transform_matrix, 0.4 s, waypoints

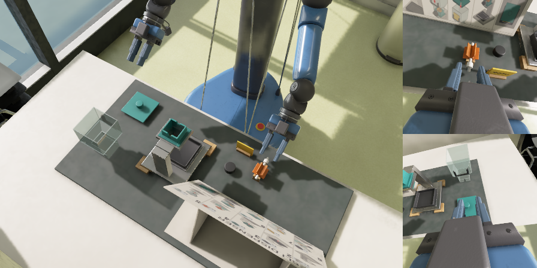R 428 -260 932, 81 -11 -58, -13 -99 0, 28. L 502 246 792, 79 -11 -60, -14 -99 -1, 38. Base. Camera 1066 262 1806, -46 -21 -86, -41 91 0
right matrix: 0.572 -0.130 0.810 0.428 -0.076 -0.992 -0.106 -0.260 0.817 -0.001 -0.577 0.932; gripper: 0.028
left matrix: 0.594 -0.136 0.793 0.502 -0.086 -0.991 -0.105 0.246 0.800 -0.005 -0.600 0.792; gripper: 0.038
base: 0.000 0.000 0.000

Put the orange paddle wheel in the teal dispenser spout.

right matrix: 0.572 -0.130 0.810 0.429 -0.076 -0.992 -0.106 -0.260 0.817 -0.001 -0.577 0.932
left matrix: 0.594 -0.135 0.793 0.514 -0.085 -0.991 -0.105 0.245 0.800 -0.005 -0.600 0.778
